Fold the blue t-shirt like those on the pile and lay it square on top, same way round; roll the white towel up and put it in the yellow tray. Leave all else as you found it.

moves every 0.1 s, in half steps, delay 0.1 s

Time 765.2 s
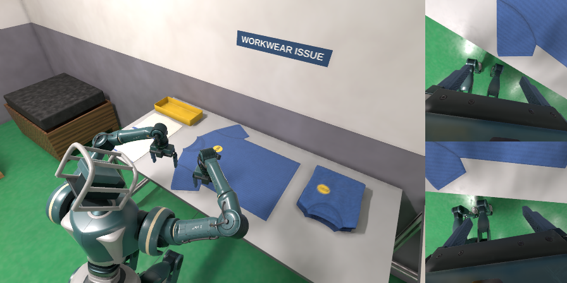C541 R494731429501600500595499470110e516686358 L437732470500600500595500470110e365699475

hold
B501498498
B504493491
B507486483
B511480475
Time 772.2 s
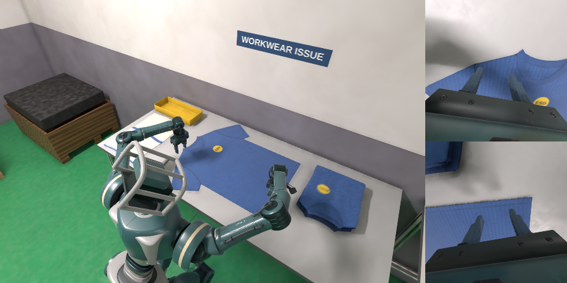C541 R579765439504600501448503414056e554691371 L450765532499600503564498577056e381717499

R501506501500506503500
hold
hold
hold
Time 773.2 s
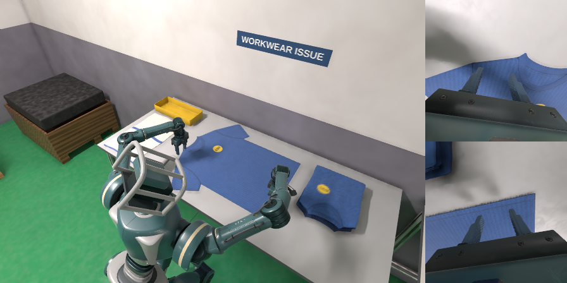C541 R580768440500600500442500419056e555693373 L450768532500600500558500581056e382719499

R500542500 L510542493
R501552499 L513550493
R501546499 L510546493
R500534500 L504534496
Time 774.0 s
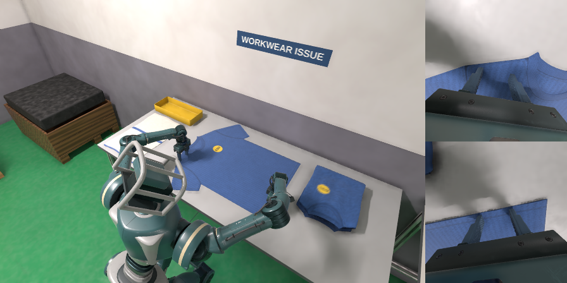C541 R580780440500600500442500419056e556697375 L452781531500600500558500581056e383724500

hold
hold
R500512500500500500493 L500506500500498500493
R500510500500500500490 L500506500500498500490
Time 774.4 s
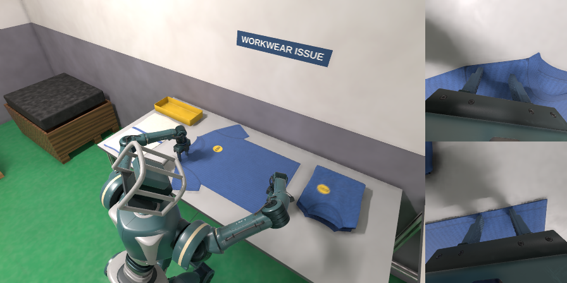C541 R580780440500600500442500419056e556697376 L452781531500600500558500581056e383724500

L500506500499500501500
R500508500501500501490 L500506500499500501492
hold
R500508500500500500490
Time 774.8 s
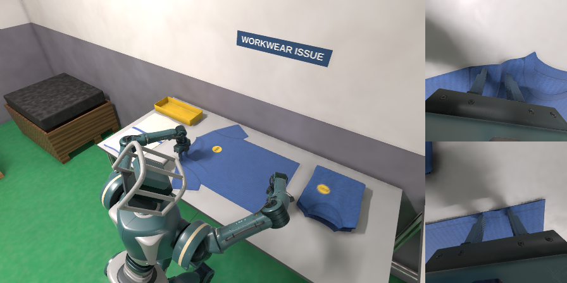C541 R580780440500600500442500419046e556697376 L452781531500600500557500582038e383724500

hold
hold
hold
R500508500500500500494 L500506500499502501494
hold
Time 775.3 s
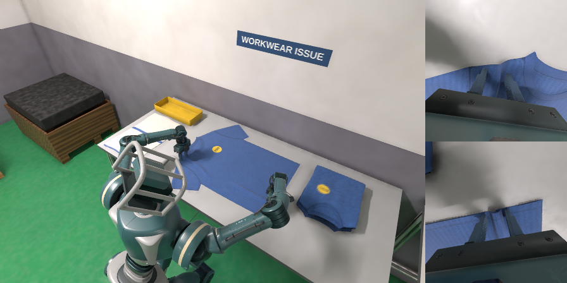C541 R580780440500600500442500419039e556697376 L452781531500600500557500582038e383724500

R501508499
hold
R501508499499500501494 L500506500500500500495
hold
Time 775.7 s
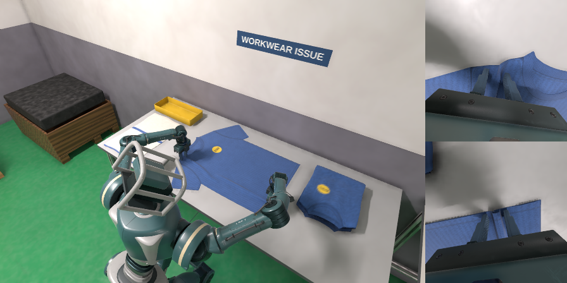C541 R580780440501600500442500419033e556697375 L452781531500600500558500581033e384724500

hold
hold
R500508500500500500495 L497506500499500501494
hold
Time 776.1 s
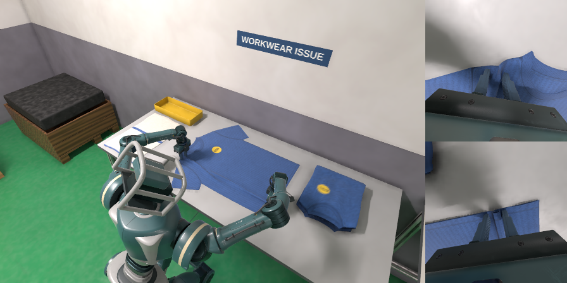C541 R580780440500600500442500419023e556697376 L452781531500600500558499581024e383724500

hold
hold
R501508499500500500493 L500506500499498501494
hold
hold
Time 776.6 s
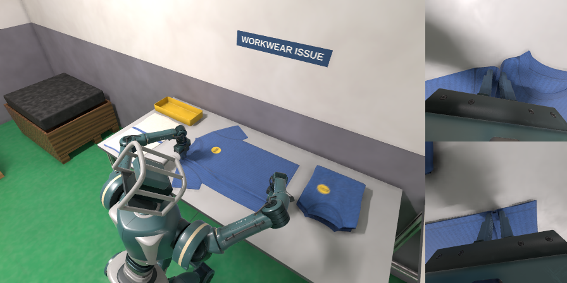C541 R580780440501600500442500419016e556697376 L452781531500600500558500582016e384724500

hold
R499508499499500501495 L499506499500500500494
hold
hold
hold
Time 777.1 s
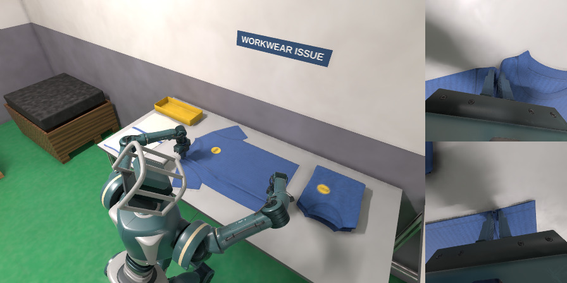C541 R580780440500600500442500419012e556697376 L452781531501600500558499582011e383724500

R501508499500500500496 L499506501499500501497
L499506501499500501497
R500508497
R500508497499500501500
hold
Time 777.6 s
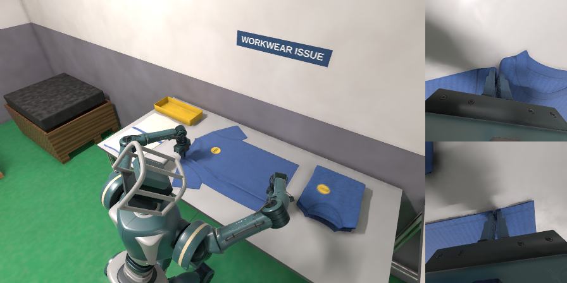C541 R580780440501600500442501419007e556697375 L452781531501600500558500582007e383724500

hold
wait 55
R500500497 L497496500
R500490497 L497486500
R501482499500500500495 L499478501
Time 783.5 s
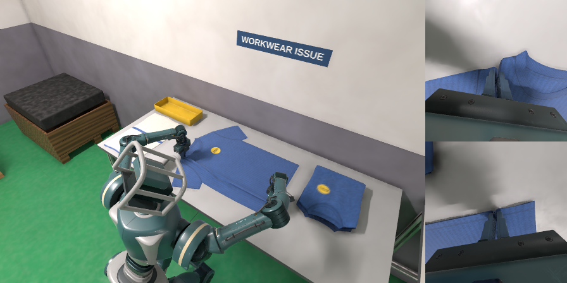C541 R580780440500600500442500419006e556697375 L452780531500600500558500582007e383724500

R500478500 L500476500e499482499
R500478500 L500476500
R501476499 L500474500
R503462500501500499500 L499462501501500499500
